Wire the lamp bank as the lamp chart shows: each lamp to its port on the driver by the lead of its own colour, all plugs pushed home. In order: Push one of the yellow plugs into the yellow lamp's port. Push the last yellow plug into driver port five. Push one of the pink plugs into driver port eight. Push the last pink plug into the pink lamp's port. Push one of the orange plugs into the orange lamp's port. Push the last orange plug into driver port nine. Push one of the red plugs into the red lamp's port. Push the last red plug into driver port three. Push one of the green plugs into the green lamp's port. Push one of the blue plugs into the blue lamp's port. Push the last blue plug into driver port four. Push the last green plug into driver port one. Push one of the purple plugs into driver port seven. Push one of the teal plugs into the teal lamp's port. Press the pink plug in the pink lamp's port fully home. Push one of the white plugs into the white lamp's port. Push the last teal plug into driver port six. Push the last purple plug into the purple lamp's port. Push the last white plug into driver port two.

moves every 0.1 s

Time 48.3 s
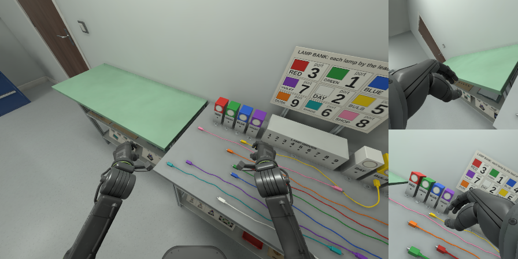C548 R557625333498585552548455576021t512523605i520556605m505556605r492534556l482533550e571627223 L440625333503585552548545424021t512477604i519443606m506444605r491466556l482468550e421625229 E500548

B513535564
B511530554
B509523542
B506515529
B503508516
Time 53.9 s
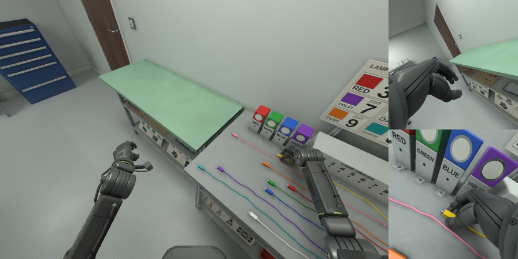C548 R609663351481597516565500576011t512527605i520551606m505551605r492534556l482533550e590617251 L440625333502585552548545424021t512477604i519443606m506444605r491466556l482468550e419625228 E500548

Ri500498499m500499500
Rt501512496i499495498m500497498r500500499l500500499
Rt503522491i498492496m499493495r500500497l500500498
Rt504527488i498488495m499490495
Rm499489495l501500498
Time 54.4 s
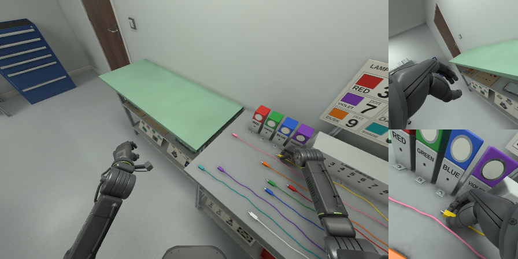C548 R608663351481597516565500576008t512530604i520549605m505550604r492534553l482533549e590617251 L440625333503585552548545424021t512477604i519443606m506444605r491466556l482468550e419625228 E500548

Ri497487494r500500498l501500498
Rt503520492i497489496m500490496r500500498
Rt503517494i498490497m500492497r500500498l500500498
Rr500500498l500500498
Rt503518493i498489496r500500498
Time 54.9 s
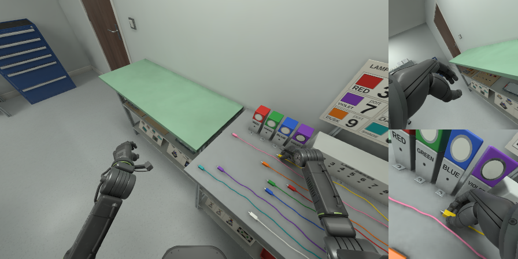C548 R608663351481597516565500576008t512529604i520549606m506550605r492534551l482533546e590617251 L440625333502585552548545424021t512477604i519443606m506444605r491466556l482468550e419625228 E500548

Rt502518493i498491496r500500498l500500498
R499498499r500501498
R498488497l500501499
R496476494500501500500
R495465488501503500500
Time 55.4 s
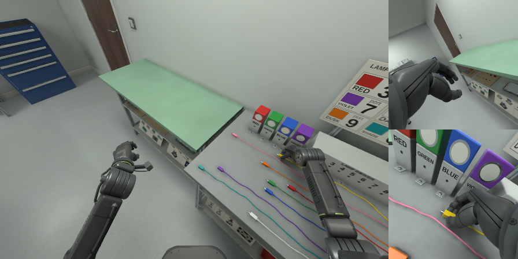C548 R608660350481597516565500576008t512529604i520549605m506550605r492534548l482534544e591617250 L440625333502585552548545424021t512477604i519443606m506444605r491466556l482468550e419625228 E500548

R496460482502506499500t503519493i498490497r500501499l500501499
R500467474503512497500t504521491i498489496m499490495
R505477468504517496500t504523490i497488495m499489495
R509488464504521495500t504524489i497487494r499501499
R512493463504523494500
